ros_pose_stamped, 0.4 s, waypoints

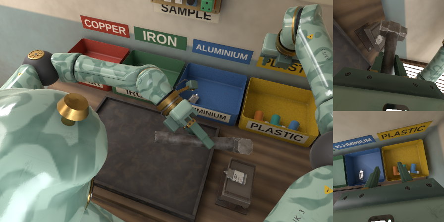R 736 -218 255, 51 7 -86, 15 -99 1, 49. L 436 -127 181, -20 -85 -48, -42 -37 83, 30. Base. Camera 86 -189 711, 58 29 -76, 45 -89 0
right_pose: {position: {x: 0.7359, y: -0.2180, z: 0.2548}, orientation: {x: -0.961, y: -0.076, z: -0.265, w: 0.017}}
right_gripper: {position: 0.0493}
left_pose: {position: {x: 0.4362, y: -0.1274, z: 0.1815}, orientation: {x: 0.827, y: -0.237, z: 0.025, w: 0.509}}
left_gripper: {position: 0.0297}
base: {forward: 0.0000, left: 0.0000, turn_left: 0.000}

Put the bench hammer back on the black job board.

right_pose: {position: {x: 0.7356, y: -0.2178, z: 0.2551}, orientation: {x: -0.961, y: -0.076, z: -0.266, w: 0.017}}
left_pose: {position: {x: 0.4475, y: -0.1119, z: 0.1595}, orientation: {x: 0.885, y: -0.203, z: 0.100, w: 0.407}}
left_gripper: {position: 0.0000}
base: {forward: 0.0001, left: 0.0000, turn_left: 0.000}
